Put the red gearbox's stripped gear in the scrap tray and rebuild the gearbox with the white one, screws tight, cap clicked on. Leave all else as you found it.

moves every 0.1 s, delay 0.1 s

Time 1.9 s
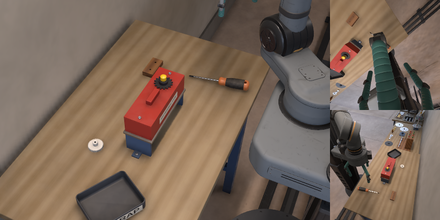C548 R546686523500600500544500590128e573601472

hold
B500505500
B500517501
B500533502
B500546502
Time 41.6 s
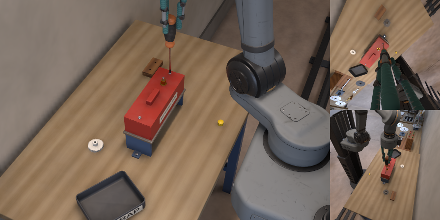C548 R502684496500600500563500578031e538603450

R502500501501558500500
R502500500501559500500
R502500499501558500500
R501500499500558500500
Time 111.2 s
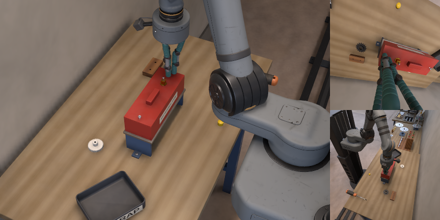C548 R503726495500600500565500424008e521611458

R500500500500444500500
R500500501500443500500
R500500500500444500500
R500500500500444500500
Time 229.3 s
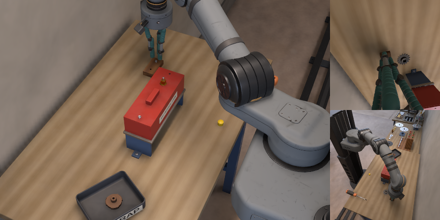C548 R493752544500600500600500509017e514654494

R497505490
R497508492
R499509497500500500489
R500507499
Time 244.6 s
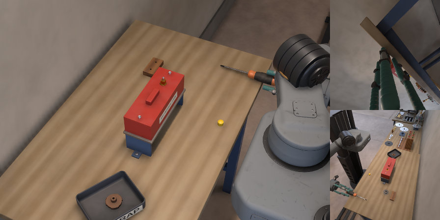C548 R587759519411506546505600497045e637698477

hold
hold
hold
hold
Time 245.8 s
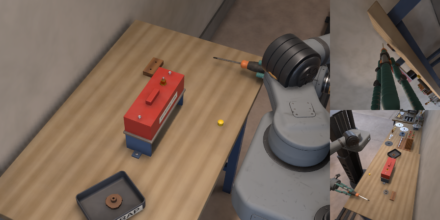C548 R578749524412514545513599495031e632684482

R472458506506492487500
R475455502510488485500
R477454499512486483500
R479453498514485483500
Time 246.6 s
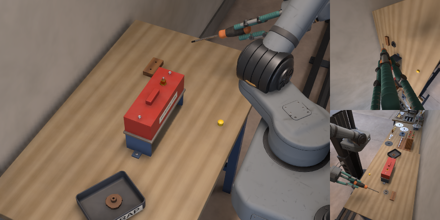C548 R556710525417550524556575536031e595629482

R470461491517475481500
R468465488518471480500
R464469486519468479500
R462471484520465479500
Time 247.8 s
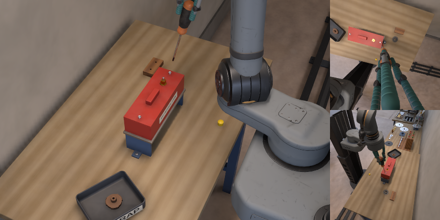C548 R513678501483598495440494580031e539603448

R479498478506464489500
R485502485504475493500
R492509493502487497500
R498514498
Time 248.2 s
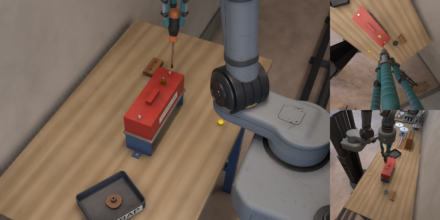C548 R504678492500600500410500543031e532603440

R500510499
R501503500500500500500
hold
hold
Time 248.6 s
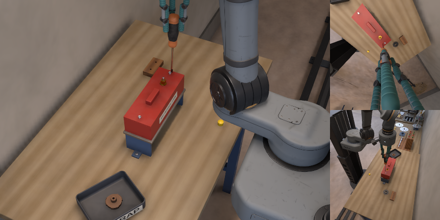C548 R504681492500600500409500541031e531603440

hold
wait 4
R499500501
R498501503
R498502504
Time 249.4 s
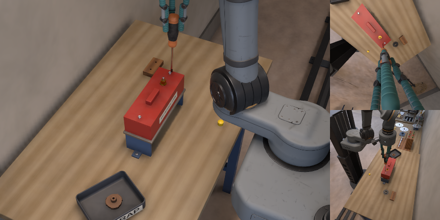C548 R504681492500600500409500541031e531603440

R498503505
R498503504
R498503504
R499503504
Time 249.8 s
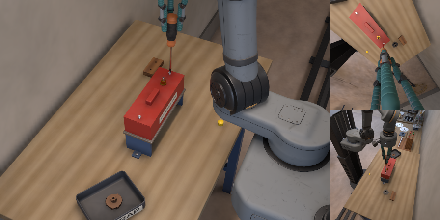C548 R503683494500600500409500541031e530603442

R499503504
R499503502
R500504500
R500505500
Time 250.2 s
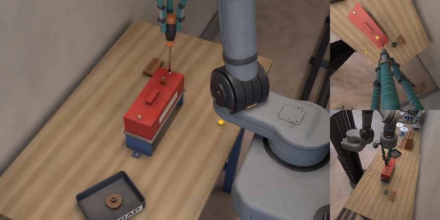C548 R503684496500600500409500541031e529604443

R500505500
R500499500
hold
hold
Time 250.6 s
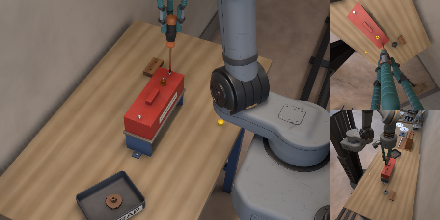C548 R503685496500600500409500541031e529604443

hold
hold
hold
R500501500500523500500
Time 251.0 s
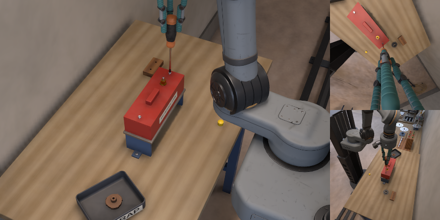C548 R503685496500600500409500541031e529604443

R500502501500546500500
R500502501500554500500
R500502500500554500500
R500502500500554501500
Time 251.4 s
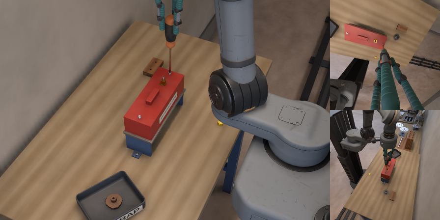C548 R503685496500600500462500592031e528604443

R501502501500555501500
R500502501500555500500
R500502500500555500500
R500502500500555500500
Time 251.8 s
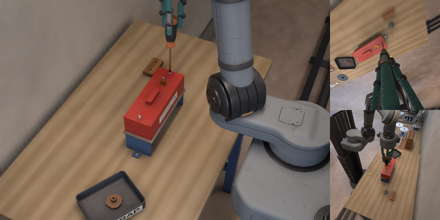C548 R503685496500600500533500594031e526605442

R500502500500555500500
R500502500500555500500
R500502500500555500500
R500502500500555500500
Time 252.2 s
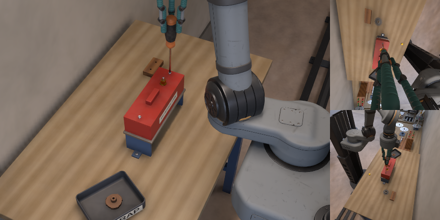C548 R503685495500600500592500538031e525606441

R500502500500555500500
R500502500500554500500
R499502500500554500500
R499502500500555500500
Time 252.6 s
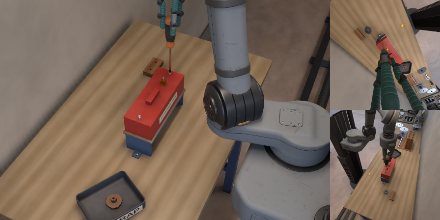C548 R503685495499600500591500458031e524607440

R499502500500551500500e495506498
R500502501500532500500
R500502500
R500502500500502500500
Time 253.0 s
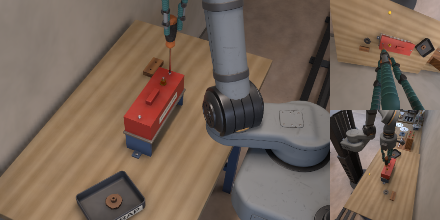C548 R503685495500600500551500414031e523608440

hold
hold
R499502500500523500500
R499501501500548500500
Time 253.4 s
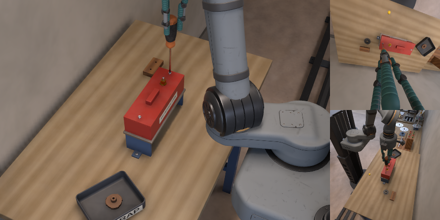C548 R503685495499600500546500411031e523608440

R499501501500557500500
R499501501500558500500
R499501501500558500500
R500501501500558500500
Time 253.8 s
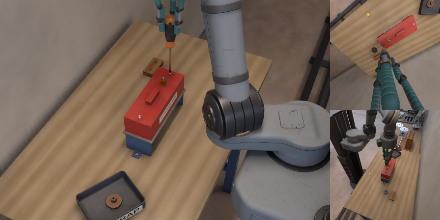C548 R503685495500600500463500407031e522610439

R500501501500558500500
R500501501500553500500
R500500501500533500500
R500498500500508500500
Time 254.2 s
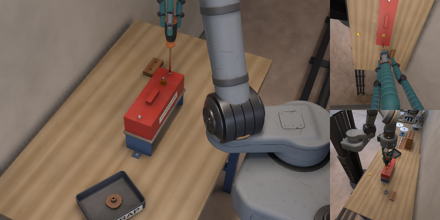C548 R503685496500600500407500462031e521611440

R500498500500477500500
R500499499500453500500
R500499500500443500500
R500499500501442500500
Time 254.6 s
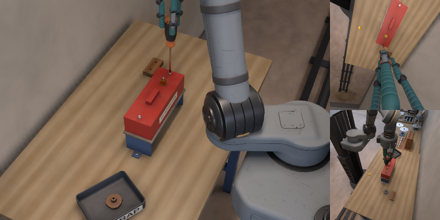C548 R503684495500600500441500420031e522610440

R500500499500442500500
R500500499500442500500
R500500499500442500500
R501500500500441500500
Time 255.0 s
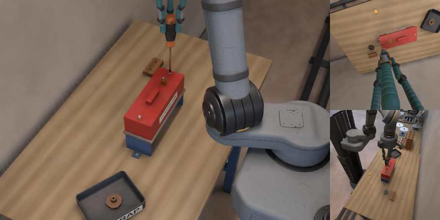C548 R503684495500600500514500401031e522608440

R501500500500441500500e501499500
R501500500500442500500
R501499500500442500500
R501499500500441500500
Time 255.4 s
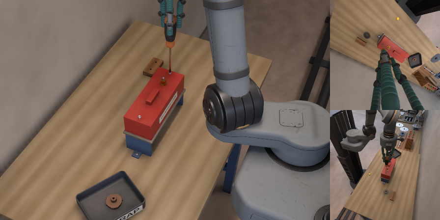C548 R503684495500600500586500449031e523607440

R501500501500441500500
R500500501500441500500
R500500500500442500500
R500500500500442500500
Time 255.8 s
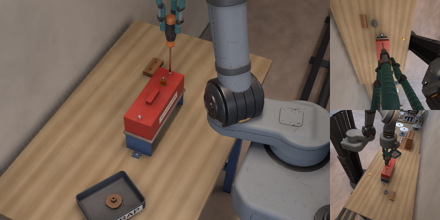C548 R503684495500600500594500535031e525606441

R500500501500442500500
R500500501500441500500
R500500501500441500500e502499502
R500500500500441500500
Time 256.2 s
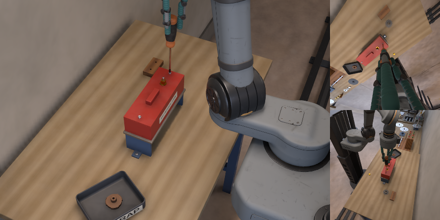C548 R503684496500600500532500595031e527605442

R500501500500442500500
R500503500501447500500
R500502501500467500500
R499501501500488500500
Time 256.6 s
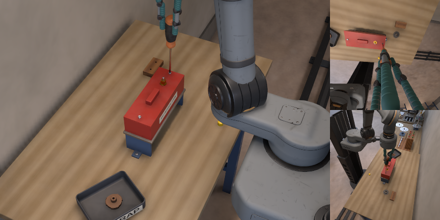C548 R503685496500600500453500588031e528604443

hold
hold
R500501499500526500500
R501502499500550500500
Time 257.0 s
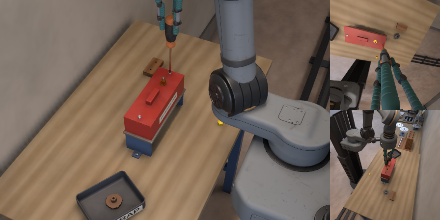C548 R503685496500600500453500588031e528604443

R500502499500558500500
R500502500500559500500
R500502500499560500500
R500502500499560500500
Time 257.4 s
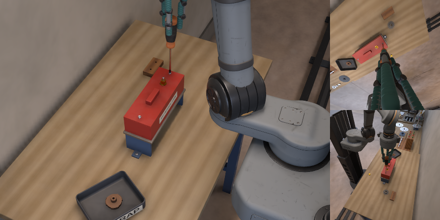C548 R503685495500600500537500593031e527605442

R500502499500559500500
R500502499500559500500
R499502500500560500500
R499502500500560500500
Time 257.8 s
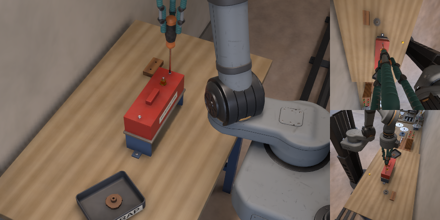C548 R503685495500600500596500529031e525605441

R499502500500559500500
R499502500500559500500e495506497
R499502500500560500500
R499502500500560500500
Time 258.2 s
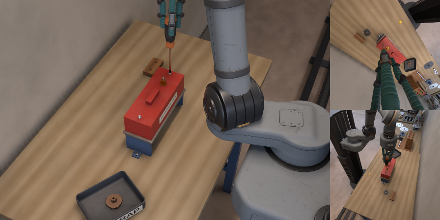C548 R503685495500600500583500444031e523607440

R500502500500559500500
R500502501500559500500
R500502501500560500500
R500502501500560500500
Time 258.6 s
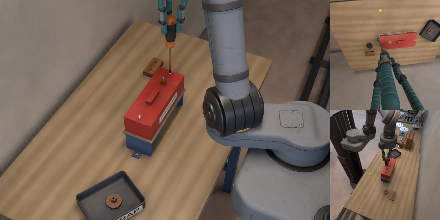C548 R503685495500600500497500400031e522609440

R500502501500559500500
R500502501500559500500
R500502501500560500500
R500501501500556500500
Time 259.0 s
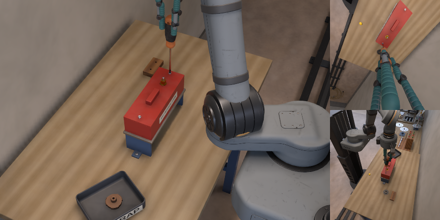C548 R503685495500600500428500431031e522610440

R500500501500535500500
R500498500500508500500
R500498500500477500500
R500499500500454500500
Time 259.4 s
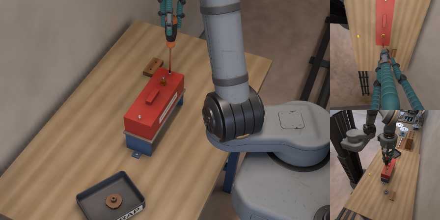C548 R503685496500600500409500459031e522611440

R499500500500444500500
R500500500501442500500
R500500499501441500500
R500499499501441500500e500499499
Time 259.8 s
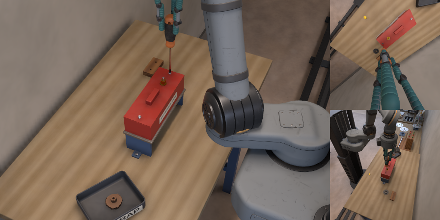C548 R503685495500600500481500402031e522609440

R500499500500442500500
R501500499500442500500
R501500500500441500500
R501500500500441500500
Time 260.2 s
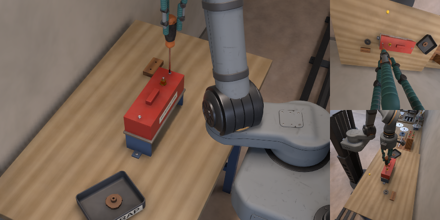C548 R503685495500600500555500417031e523608440

R501500500500442500500
R500500500500442500500
R501500500500441500500
R501500500500441500500
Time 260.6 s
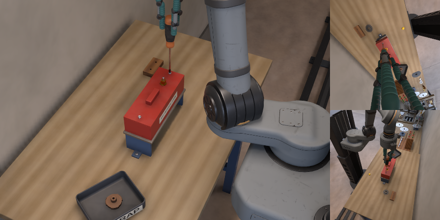C548 R503685495500600500600500502031e524606440

R501499500500442500500
R500500501500442500500
R500500501500442500500
R500500501500441500500e501499501
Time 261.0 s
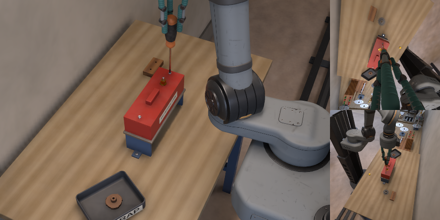C548 R503685495500600500570500572031e526605441

R500499500500441500500
R500500500500442500500
R500502501501442500500
R500503501500446500500
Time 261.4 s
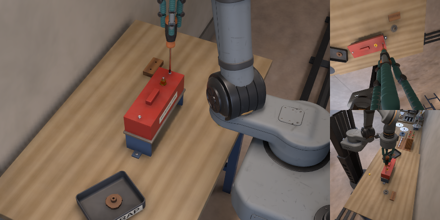C548 R503685496500600500488500599031e527604442

R500502500500467500500
R500501500500489500500
hold
hold
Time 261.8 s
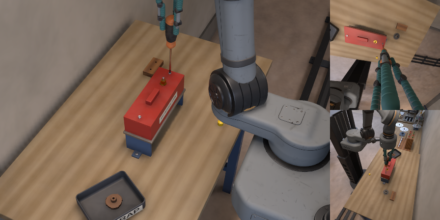C548 R503685496500600500449500586031e528604443

R500502500500525500500
R500502500500550500500
R499502499500559499500
R499502500499560499500
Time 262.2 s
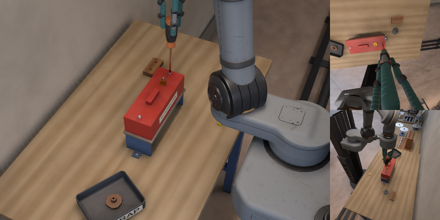C548 R503685495500600500494500600031e528604442

R500502500499560500500
R501502499500560501500
R500502499500560500500
R499502499500560500500
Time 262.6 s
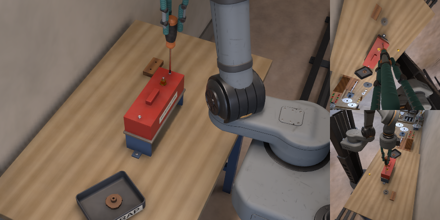C548 R503685495500600500581500559031e525605441

R499502500500560500500
R500502500500559500500
R500502500500560500500
R499502500500560500500
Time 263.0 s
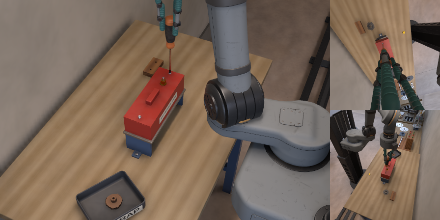C548 R503685495500600500599500485031e524606440

R499502500500560500500
R499502500500560500500e495506498
R499502501500560500500
R499502500500560500500
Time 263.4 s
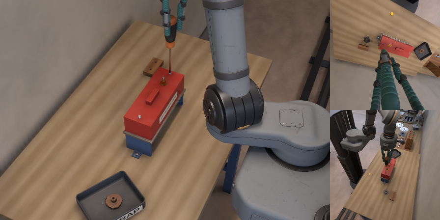C548 R503685495500600500541500409031e522608440

R500502501500560500500
R500502501500559500500
R500502501500560500500
R500502501500560500500
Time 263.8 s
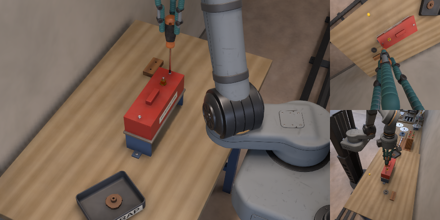C548 R503685495500600500465500406031e522609440

R500502501500560500500
R500502501500556500500
R500500501500535500500
R500498500500509500500
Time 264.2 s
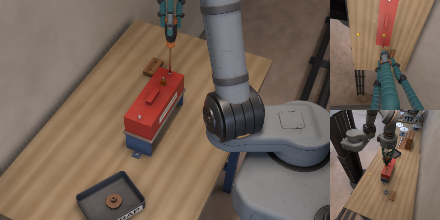C548 R503685496500600500407500464031e521611440

R500498500500478500500
R500499499501453500500
R500500499501444500500
R500500500500442500500
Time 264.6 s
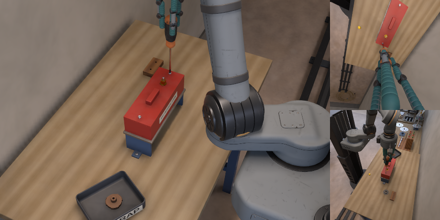C548 R503685495500600500432500427031e522610440

R500500500500442500500
R500500500500441500500
R500500500500441500500
R501500500501442500500e501499499
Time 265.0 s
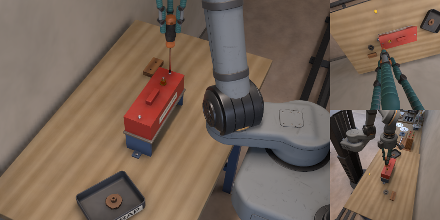C548 R503685495500600500514500401031e523608440

R501500500500442500500
R501500500501441500500
R500500500501441500500
R501499500500442500500
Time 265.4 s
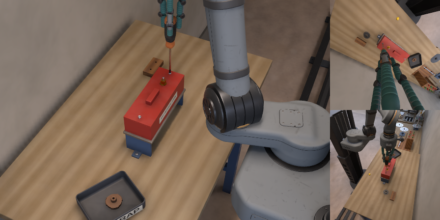C548 R503685495500600500586500449031e523607440

R501500501500442500500
R500500501500441500500
R500500500500441500500
R500500500500441500500
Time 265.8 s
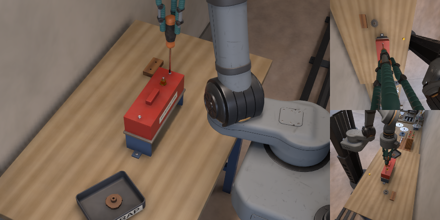C548 R503685495500600500594500535031e525606441

R500499500500442500500
R500500501500442500500
R500500501500441500500e502499502
R500500500500441500500
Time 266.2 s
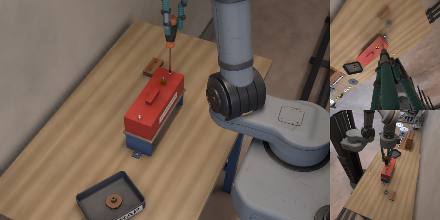C548 R503685496500600500532500595031e527605442

R500501500500442500500
R500503500500447500500
R500503500500467500500
hold
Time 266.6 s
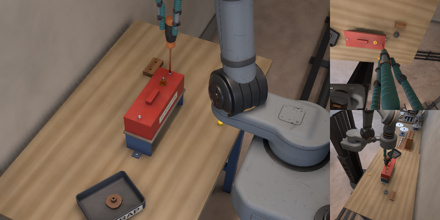C548 R503685496500600500451500587031e529604443

hold
hold
R500502500500525500500
R500502500499550500500
